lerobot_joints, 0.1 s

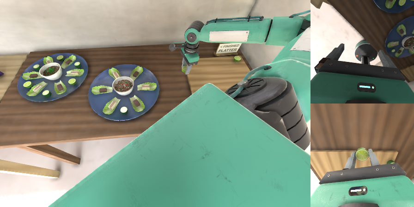R joints 38 89 -56 110 83 -73 -44, 433 -540 95, 0 0 -100, 91 -41 0, 40. L joints 104 40 -90 94 101 -98 55, 609 202 351, 0 0 -100, 0 -100 0, 110. Torso joints 686. Head -40 58. Camera 107 -46 642, 40 -34 -85, -64 -77 0
{"right_j1.pos": 37.7, "right_j2.pos": 89.1, "right_j3.pos": -56.0, "right_j4.pos": 109.8, "right_j5.pos": 82.7, "right_j6.pos": -72.8, "right_j7.pos": -44.5, "right_grip.pos": 36, "left_j1.pos": 103.7, "left_j2.pos": 40.0, "left_j3.pos": -89.5, "left_j4.pos": 94.2, "left_j5.pos": 101.2, "left_j6.pos": -98.4, "left_j7.pos": 55.1, "left_grip.pos": 100, "t1.pos": 686.1, "pan.pos": -40.1, "tilt.pos": 57.9}

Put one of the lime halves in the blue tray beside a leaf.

{"right_j1.pos": 45.3, "right_j2.pos": 78.5, "right_j3.pos": -57.6, "right_j4.pos": 106.4, "right_j5.pos": 78.7, "right_j6.pos": -80.9, "right_j7.pos": -38.8, "right_grip.pos": 35, "left_j1.pos": 103.8, "left_j2.pos": 40.0, "left_j3.pos": -89.5, "left_j4.pos": 94.2, "left_j5.pos": 101.3, "left_j6.pos": -98.5, "left_j7.pos": 55.1, "left_grip.pos": 100, "t1.pos": 685.5, "pan.pos": -40.1, "tilt.pos": 57.9}
